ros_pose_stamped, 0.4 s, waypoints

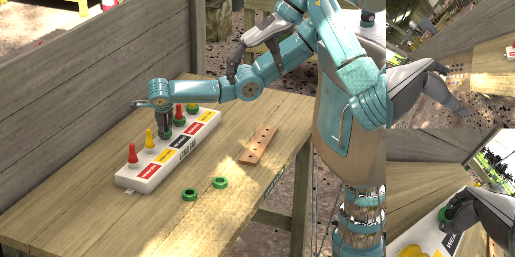R 558 -362 73, 1 0 -100, -44 -90 0, 44, tips 16 17 124, 24 75 125, 6 76 126. L 459 250 530, 0 0 -100, -100 0 0, 96, tips 15 12 123, 21 -106 124, 4 -106 125. Base. Camera 885 1430 1087, -20 -85 -48, -97 24 -2
right_pose: {position: {x: 0.5579, y: -0.3625, z: 0.0731}, orientation: {x: 0.975, y: -0.224, z: 0.003, w: 0.001}}
right_gripper: {position: 0.0439}
right_thumb: {thumb_x: 0.0156, thumb_y: 0.0166, thumb_z: 0.1243}
right_index: {index_x: 0.0238, index_y: 0.0755, index_z: 0.1253}
right_middle: {middle_x: 0.0060, middle_y: 0.0755, middle_z: 0.1256}
left_pose: {position: {x: 0.4585, y: 0.2504, z: 0.5299}, orientation: {x: 0.707, y: -0.707, z: 0.002, w: 0.001}}
left_gripper: {position: 0.0960}
left_thumb: {thumb_x: 0.0152, thumb_y: 0.0120, thumb_z: 0.1231}
left_index: {index_x: 0.0212, index_y: -0.1057, index_z: 0.1242}
left_middle: {middle_x: 0.0041, middle_y: -0.1062, middle_z: 0.1253}
base: {forward: 0.0000, left: 0.0000, turn_left: 0.000}

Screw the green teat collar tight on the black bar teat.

right_pose: {position: {x: 0.5579, y: -0.3633, z: 0.0723}, orientation: {x: 0.989, y: 0.148, z: -0.001, w: 0.001}}
right_gripper: {position: 0.0523}
right_thumb: {thumb_x: 0.0156, thumb_y: 0.0136, thumb_z: 0.1243}
right_index: {index_x: 0.0238, index_y: 0.0804, index_z: 0.1253}
right_middle: {middle_x: 0.0060, middle_y: 0.0804, middle_z: 0.1256}
left_pose: {position: {x: 0.4584, y: 0.2504, z: 0.5298}, orientation: {x: 0.707, y: -0.707, z: 0.002, w: 0.001}}
